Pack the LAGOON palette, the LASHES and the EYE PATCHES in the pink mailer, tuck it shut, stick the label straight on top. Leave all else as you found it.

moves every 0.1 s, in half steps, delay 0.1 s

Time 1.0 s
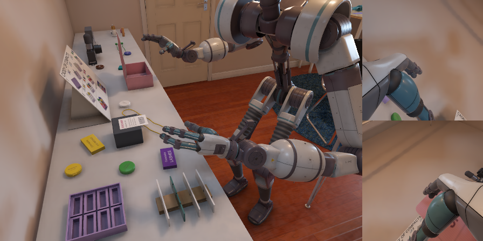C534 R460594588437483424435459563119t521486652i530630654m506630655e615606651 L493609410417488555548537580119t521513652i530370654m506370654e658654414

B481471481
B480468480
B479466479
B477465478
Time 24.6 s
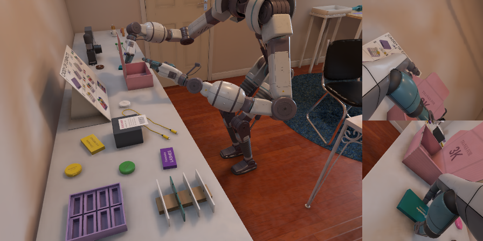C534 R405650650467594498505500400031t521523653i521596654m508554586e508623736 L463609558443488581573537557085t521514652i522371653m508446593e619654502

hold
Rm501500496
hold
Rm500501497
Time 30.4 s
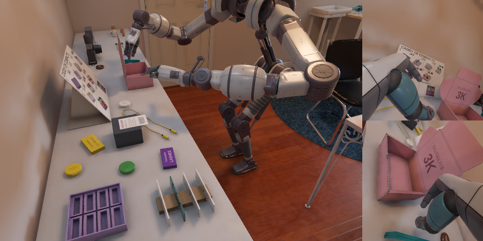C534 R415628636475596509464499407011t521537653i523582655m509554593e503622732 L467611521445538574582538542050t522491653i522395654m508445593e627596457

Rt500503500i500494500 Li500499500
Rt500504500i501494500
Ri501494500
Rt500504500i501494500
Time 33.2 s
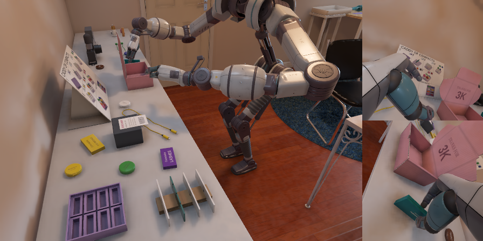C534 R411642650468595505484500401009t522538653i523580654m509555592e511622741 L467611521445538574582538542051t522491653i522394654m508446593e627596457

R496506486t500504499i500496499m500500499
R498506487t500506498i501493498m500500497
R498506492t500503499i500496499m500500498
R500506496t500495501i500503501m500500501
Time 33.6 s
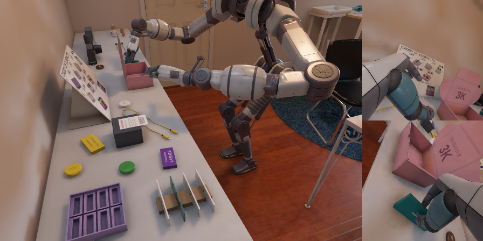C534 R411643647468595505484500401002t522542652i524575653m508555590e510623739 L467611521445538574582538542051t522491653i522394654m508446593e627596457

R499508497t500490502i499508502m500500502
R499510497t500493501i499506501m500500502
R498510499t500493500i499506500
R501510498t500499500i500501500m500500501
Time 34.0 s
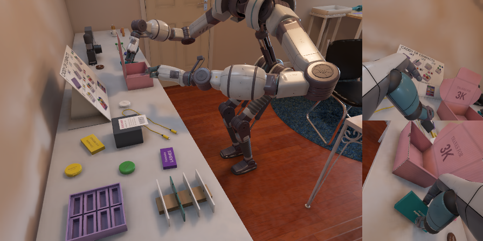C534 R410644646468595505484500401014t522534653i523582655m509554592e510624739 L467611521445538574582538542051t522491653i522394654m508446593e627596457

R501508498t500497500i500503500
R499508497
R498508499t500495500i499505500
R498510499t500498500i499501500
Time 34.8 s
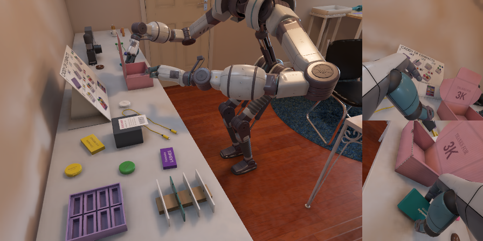C534 R410648646468595505484500401024t521527653i522589655m509554593e511625738 L467611521445538574582538542051t522491653i522394654m508446593e627596457

Rt500496500i499504499
R500502496t501498500i500501499
R498502495t501495500i500504500
R499502493i500502500
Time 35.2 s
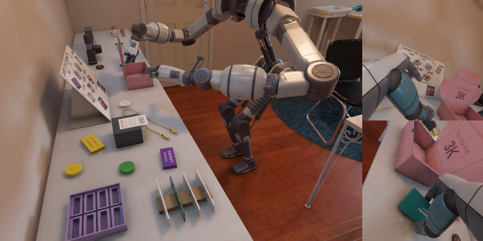C534 R410649645468595505484500401030t521523653i522593654m509554593e511625737 L467611521445538574582538542051t522491653i522394654m508446593e627596457

R499502493t500494500i499505500
R499500493t500491500i499507500
Rt501488500i500509500
R498500499t500492500i500508500
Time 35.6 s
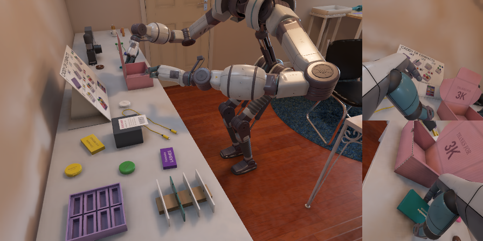C534 R410649643468595505484500401042t521514653i521600654m509554593e510626736 L467611521445538574582538542051t522491653i522394654m508446593e627596457

Rt500497500
hold
Ri500501500
R502504505497498501500
R503508511495498502500t500504500i500497500
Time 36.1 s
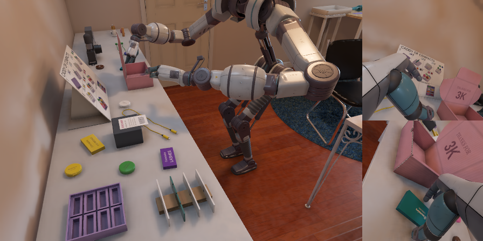C534 R410649643468595505484500401051t521509653i521606654m509554593e511626737 L467611521445538574582538542051t522491653i522394654m508446593e627596457

Rt500506500i500494500
Rt500506500
Rt500505500i500494500
Rt500505500i500495500
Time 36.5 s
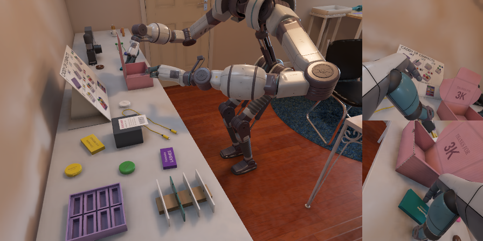C534 R410650645467594503485498401044t521513653i521601654m509554593e512626738 L467611521445538574582538542051t522491653i522394654m508446593e627596457

Rt501505500i500495500
Rt501505500i500495500
Rt501505500i500495500
Ri500495500
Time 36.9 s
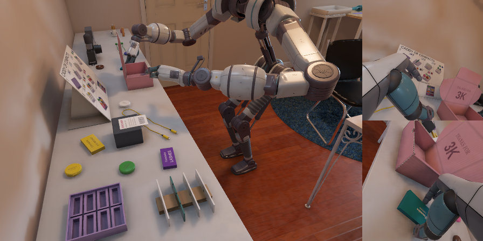C534 R410650644467594503485498401037t520517653i521595654m509554593e512626738 L467611521445538574582538542051t522491653i522394654m508446593e627596457

Rt501505500i500500501
Rt501503500i500497500
Rt502508500i501492499m500500497
Rt502513499i502486498m500499496
Rt502514499i502486498m500500496
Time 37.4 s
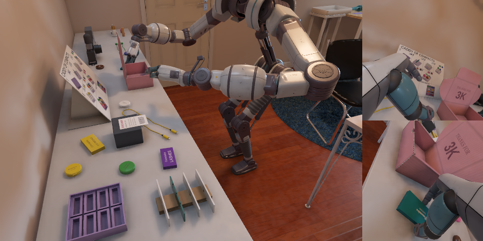C534 R410650644467594503485498401035t520518653i522592655m509554591e512626738 L467611521445538574582538542051t522491653i522394654m508446593e627596457

Rt502517498i502485497m500500496
Rm500500496
Rm500500496
Rm500500496
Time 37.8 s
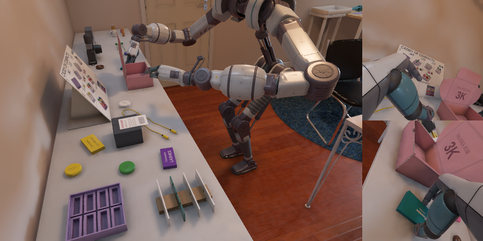C534 R410650644467594503484498401034t520518653i522591654m509554585e512626738 L467611521445538574582538542051t522491653i522394654m508446593e627596457

hold
R500502500i502486498m500500496
R500494500
R500486500
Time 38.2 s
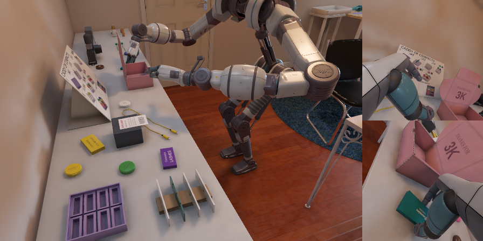C534 R410650644467595503485498401034t520519653i522592655m509554580e512626738 L467611521445538574582538542051t522491653i522394654m508446593e627596457

R498472499m500501498
R501460498
R502442497498504499500
R505430491499512497500
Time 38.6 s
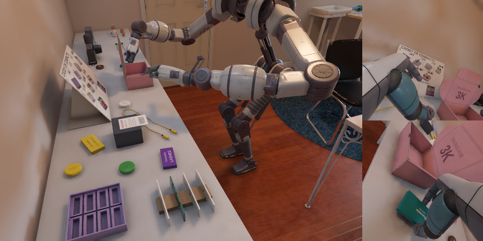C534 R410642644468595503484497401034t521519653i522592655m509555579e510624738 L467611521445538574582538542051t522491653i522394654m508446593e627596457

R511426476498526496500
R520432461498540495500e475502472
R528450451498546495500e477514459
R534466444500548496500
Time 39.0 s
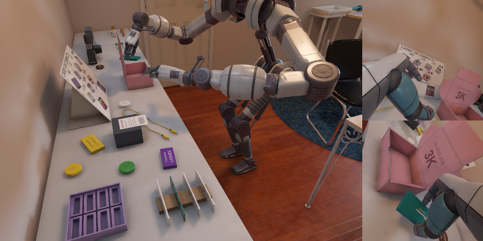C534 R413629639472596508463497407034t521519653i522592655m509555579e506622735 L467611521445538574582538542051t522491653i522394654m508446593e627596457

R542478434500550496500
R547482425502550497500
R550486416503550499500
R550490407504550500500
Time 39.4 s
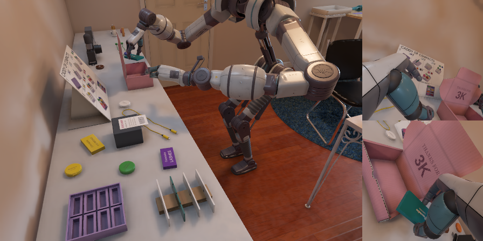C534 R424624624480596518430499429034t521519653i522592655m509555579e499628719 L467611521445538574582538542051t522491653i522394654m508446593e627596457

R546492398506550501500
R540492396506548501500
R530496407508542502500
R523500419508536502500e466496393
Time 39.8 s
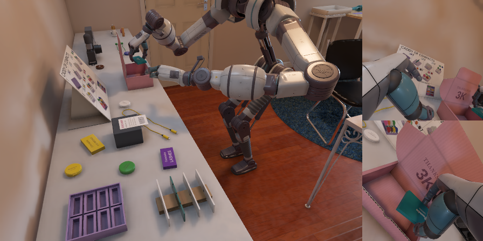C534 R433622604487596527410500457034t521519653i522592655m509555579e491632693 L467611521445538574582538542051t522491653i522394654m508446593e627596457

R516500435506530501500e455464438
R509500464503518502500e464462478
hold
hold
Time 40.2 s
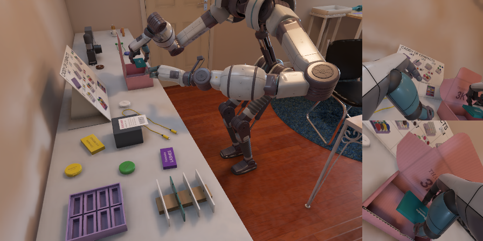C534 R435622596490595531404500471034t521519653i522592655m509555579e485627685 L467611521445538574582538542051t522491653i522394654m508446593e627596457

hold
R497528498
R491554495
R491570495
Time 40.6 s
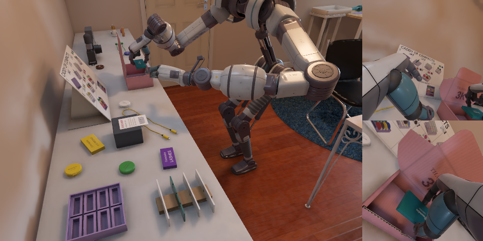C534 R435627595490595531405500470034t521519653i522592655m509555579e487629686 L467611521445538574582538542051t522491653i522394654m508446593e627596457

R490566497
R490564497
R490560497e515514513
R491554495
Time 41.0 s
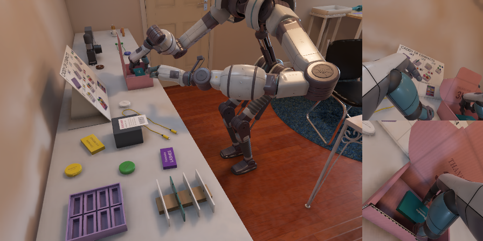C534 R433641594490595531405500470034t521519653i522592655m509555579e491633688 L467611521445538574582538542051t522491653i522394654m508446593e627596457

R492546498500498500500
R494534499
R497520501
R501510498
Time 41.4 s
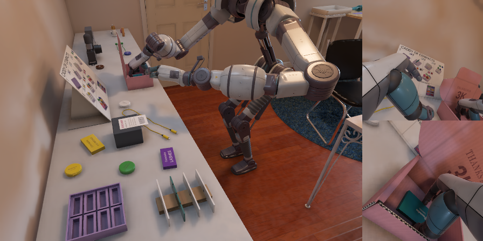C534 R431648594490595531405500469034t521519653i522592655m509555579e493635689 L467611521445538574582538542051t522491653i522394654m508446593e627596457

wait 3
Rt501508499i501493499
Rt500501500i500501500
Rt500499500
Ri500501500
Rt500499500i500501500
Ri500502500
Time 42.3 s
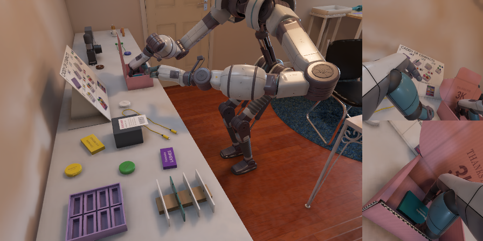C534 R431648594490595531405500469037t520517653i522593654m509555579e494636689 L467611521445538574582538542051t522491653i522394654m508446593e627596457

Rt501495500i500506500m500500501
Rt501494500i500510500m500499507
Rt501494500i500511500m500500507
Ri500510500m500500507
Rm500500507
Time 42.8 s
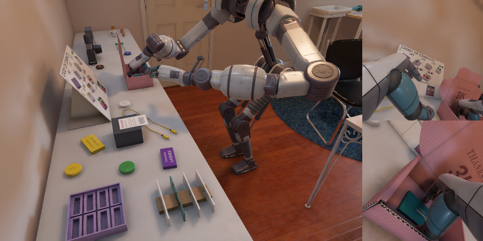C534 R431648594490595531405500469047t521512653i521603654m509555586e494636689 L467611521445538574582538542051t522491653i522394654m508446593e627596457

Rt501501500i500502500m500499507
Rt501505500i501495500m500500504
Rt501510499i501489500m500500498
Rt501515499i501484500m500499496
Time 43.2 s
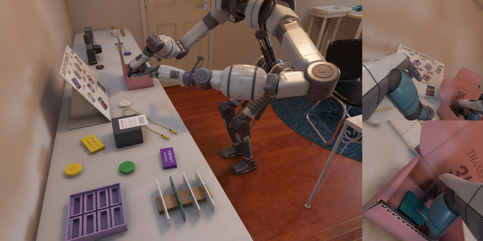C534 R431648594490595531405500469042t521515653i521601654m509554591e494636689 L467611521445538574582538542051t522491653i522394654m508446593e627596457

Rt501513499i501486499m500500496
R502490501m500500496
R502464501t501506500i501493500m500500496
R500448500t500502500i500498500m500500496 L501500494497500498500
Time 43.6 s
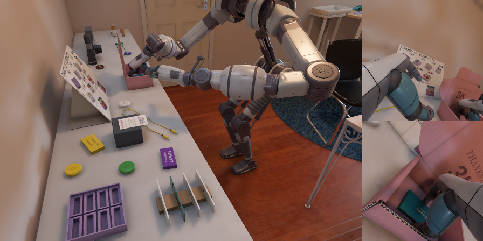C534 R432646594490595531405500469033t522521653i521595654m509554586e493635689 L467611521445538574582538542051t522491653i522394654m508446593e627596457

R502452501t500499500i500501500m500501498 L505500480491500495500
R504464500m500500502 L506502469488500493500
R503470499m500500505 L505502466488498493500
R503470499t500496500i500504500m500500505 L505502466488498493500
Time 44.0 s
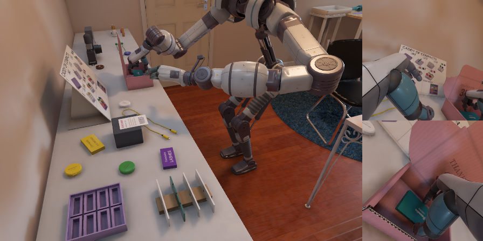C534 R432637594490595531405500469035t522520653i521596654m509554586e490632687 L468612516446546571584538540051t522491653i522394654m508446593e627586454

R502470501t500497500i500503500m500500507e486484497 L506502469486500492500
R502470501t500496500i500504500m500500505 L505500466486500492500
R503476502 L505502471488500493500
R506482501i500502500 L507504476490500494500
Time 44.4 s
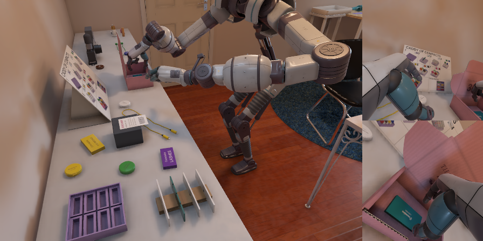C534 R433631594490595531405500469041t522516653i521600654m509554593e488630686 L469613509448555566585537536051t522491653i522394654m508446593e627573451

R508484502 L505502480491498495500
R508484502 L504500481493498496500
R508484502 L504502484493500496500e499472497
R506484501 L504502481491500495500e499470497
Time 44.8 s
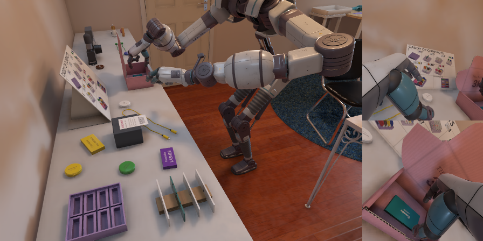C534 R434628595490595531405500469042t522515653i521601654m509554593e487629685 L470613505450560562586536535051t522491653i522394654m508446593e627566450

R507486504 L504502481492500493500
R508486502 L503502483494500494500
R508486502 L504500481493500496500
R508484502e489486503 L504502481491498495500
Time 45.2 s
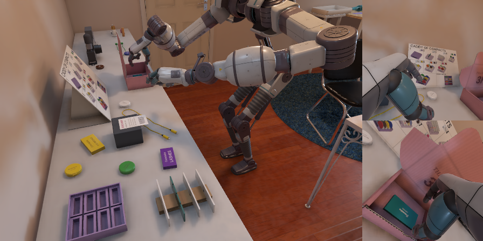C534 R436625595490595531405500469042t522515653i521601654m509554593e486628685 L471613501452564559587535533051t522491653i522394654m508446593e627560450

R508484502e481474512 L504502481491498495500
R507484504t500502500i500499500e480468519 L504502481491500495500
R498478524494494494500t500505500i500495500e493476537 L504502465486500492500e506484501
R487472552487486490500t499508500i500492500e507488564 L507504447477498487500
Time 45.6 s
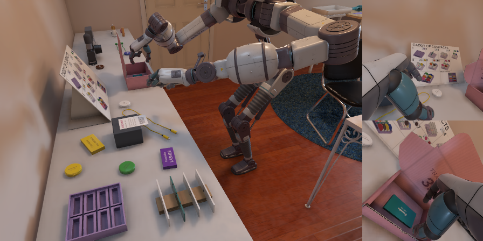C534 R437621597490595530405501468039t522517653i521599654m509554593e483623689 L472614495454571554589534532051t522491653i522394654m508446593e628557450

R481466570482480487500t500510500i501490500e516494581 L513510436473498483500
R478462584478474485500t500501500i500498500 L514504423465498480500
R472454599475470483500t500503500i500496500m500500499 L515508405460498477500
R467448608472468484500t500499500i500499500m499500500 L516510394456498475500
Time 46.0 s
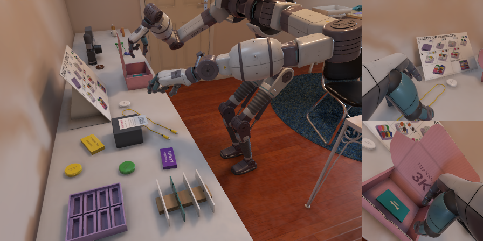C534 R432613613496599515413504451030t521523653i522592654m509554593e488621708 L475617478464587535592528526051t522491653i522394654m508446593e631556450

R468448610469466485500t500504500i501496500m499500500 L515512392455498474500
R468448610468466487500t500504500i500496500m500500501 L514512393453498473500
R467448612467466488500t500505500 L514514393453498473500e480488495
R467448612467466493500t500504499i500496499m500500499 L514514393453496473500e474486497
